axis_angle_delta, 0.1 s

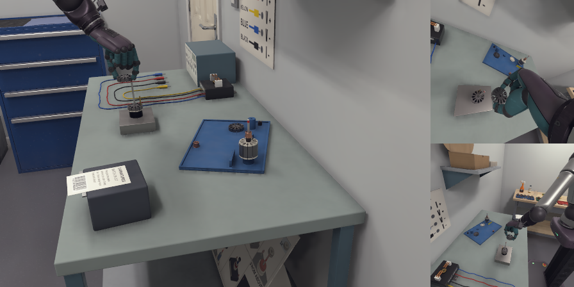R 495 187 165, 3 4 -100, 81 -58 0, 25, tips 15 19 124, 15 74 125, 6 44 63, -10 43 56, -22 42 51. Base. Camera 386 -955 469, 27 86 -42, 95 -32 -4

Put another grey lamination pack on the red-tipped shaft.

position: 0.4 0.7 -0.1; gripper: 0.9; thumb: 0.0 1.0 -0.2; index: 0.1 -1.0 -0.2; middle: 0.0 0.0 0.0; ring: 0.0 0.0 0.0; little: 0.1 -0.1 0.0
base: 0.0 0.0 0.0
